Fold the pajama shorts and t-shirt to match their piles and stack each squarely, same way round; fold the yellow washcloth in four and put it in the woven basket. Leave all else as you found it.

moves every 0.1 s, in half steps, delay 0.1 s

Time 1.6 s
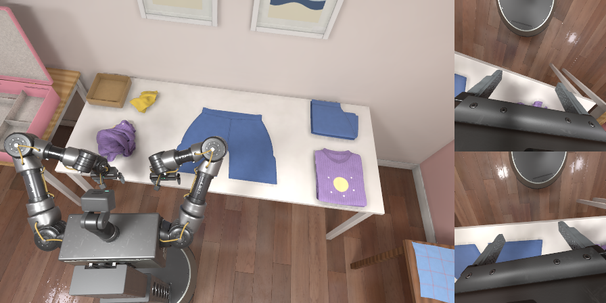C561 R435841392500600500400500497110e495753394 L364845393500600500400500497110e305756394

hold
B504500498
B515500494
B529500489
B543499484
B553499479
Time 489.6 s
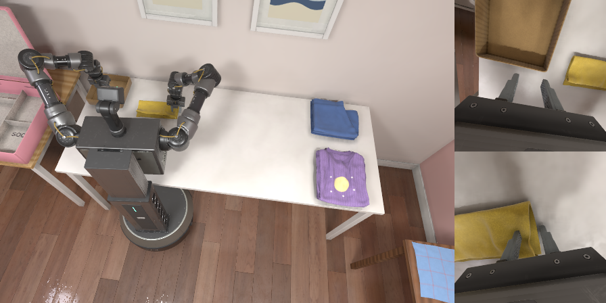C561 R428887538489599500599511497038e485785520 L326848543501600508599500489046e277756506

hold
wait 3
R500504500
hold
R500504498
R500504500
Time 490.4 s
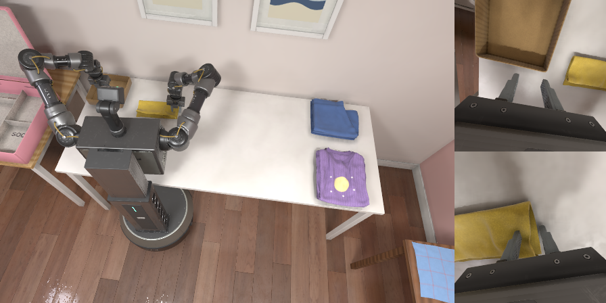C561 R428887538490599500599510497038e485785520 L326848543501600508599500489046e277756506

R500506500
hold
hold
R500504500500502500462
hold
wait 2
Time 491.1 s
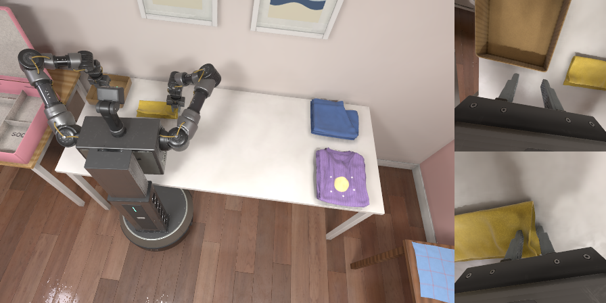C561 R428887538489599500599511496022e485785520 L326848543501600508599500489046e277756506

R504508500
R504508500
hold
R504506500
hold
hold
hold
R504508500
hold
hold
R504506500
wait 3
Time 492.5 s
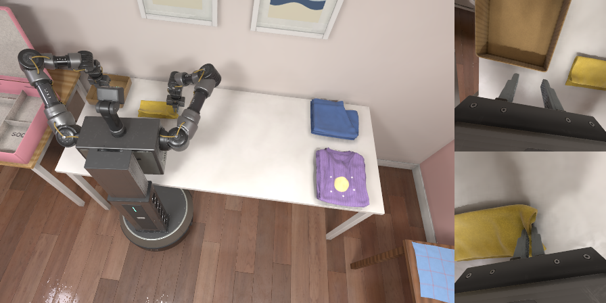C561 R428887538489599501599511496007e485785520 L326848543501600508599500489046e277756506

R500496500
R500488500
R496476500500498498500
R494466501
R488458501500500498500
R484458502500500498500
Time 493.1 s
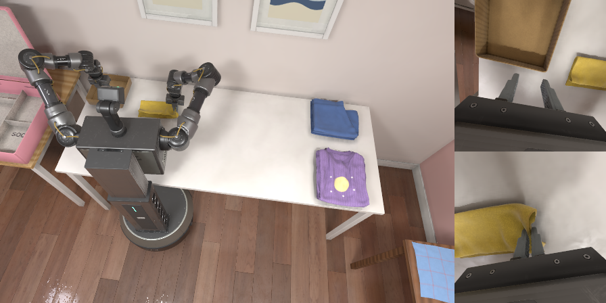C561 R427881538490599500599510497006e484781519 L326848543501600508599500489046e277756506

R480462500500500496500
R476464501
R474466501500500496500
R474464501
R472470501500500496500
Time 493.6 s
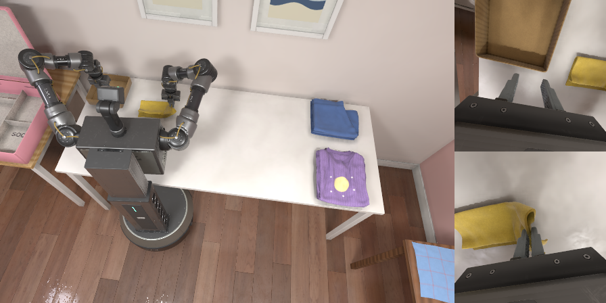C561 R422873538492600500600508496006e479775520 L326848543501600508599500489046e277756506

R468472502500500496500
R464478502501500494500
R462480500501500492500e446476504
R462480500499500492500e444478503
R462480500499500494500e448478500
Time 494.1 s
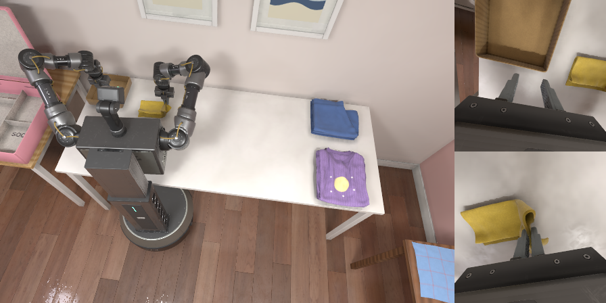C561 R414866539497600500600503496006e469770520 L326848543501600508599500489046e277756506

R462486502499500494500e448488502
R460490503501500494500
R460494503501500494500
R458498501501500492500
R458500501499500492500
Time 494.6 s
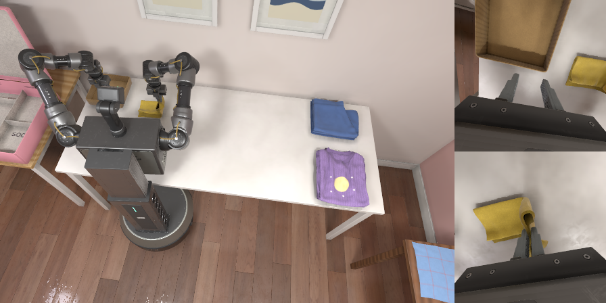C561 R404863539502600500600498496006e456767521 L326848543501600508599500489046e277756506

R458500501499500492500
R458502501499500494500
R460508503501500494500
R462512502501500494500
R462514500501500492500
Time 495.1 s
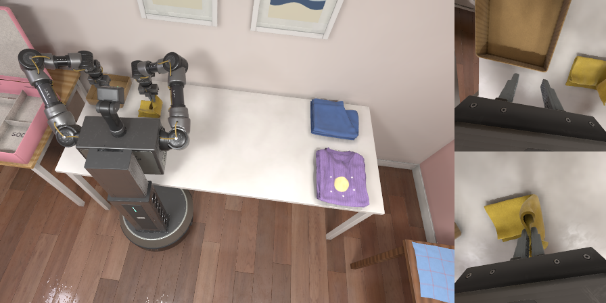C561 R393864540509600500600491496006e439769521 L326848543501600508599500489046e277756506

R460516501499500492500
R460518501499500494500
R462518502499500494500
R466520502501500494500
R468524502
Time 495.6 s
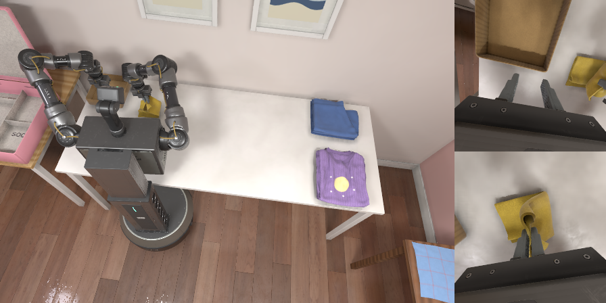C561 R384868540514599499599486496006e427772521 L326848543501600508599500489046e277756506

R468528500502500496500
R468528502500498496500
R470528502500498496500
R476524501
R482518500502500498500
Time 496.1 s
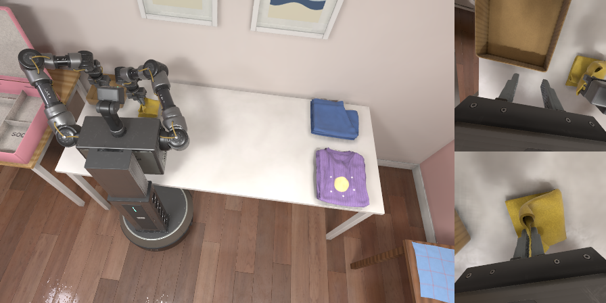C561 R376874541517598499598483497006e415778519 L326848543501600508599500489046e277756506

hold
hold
R500500500
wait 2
R500502500
R498504500
